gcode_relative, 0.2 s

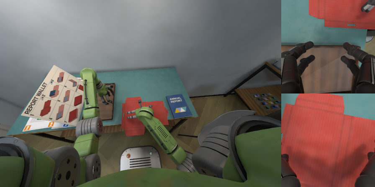R 421 -29 33, 49 9 -87, 21 -98 1, 126, tips 18 -101 127, 18 102 129, -18 99 131, -18 -100 130. L 519 199 105, -9 -26 -96, -100 -1 9, 66, tips 18 41 147, 18 -41 147, -18 -41 147, -18 40 146. Base. Head -5 55. Camera 105 -6 741, 57 -5 -82, -9 -100 0

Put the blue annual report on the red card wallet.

T1 G91 G1 X2.5 Y-17.3 Z17.1 A-3.2 B1.0 C8.0 S126.1
T2 G91 G1 X0.0 Y0.0 Z0.0 A0.0 B0.0 C0.0 S66.3
